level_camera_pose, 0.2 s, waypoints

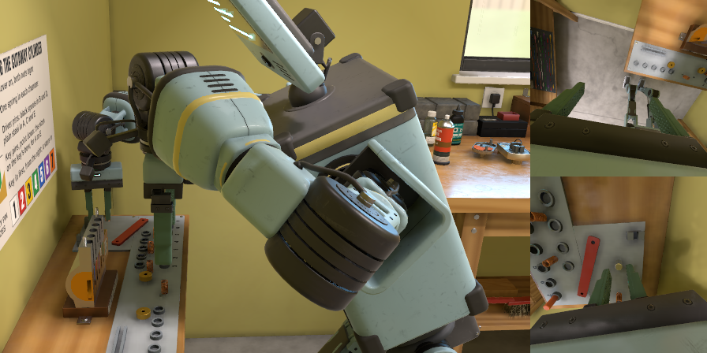R -361 554 1234, 0 100 0, -96 0 -27, 26. L -118 341 705, -1 100 0, -11 0 99, 110. Base. Camera 608, 2 34 94, 100 -4 0
R410638559500600500404500473026 L470585426499600500489500599110 B500500500

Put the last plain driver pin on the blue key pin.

R410642559499600500404500473026 L470585426500600500489500599110
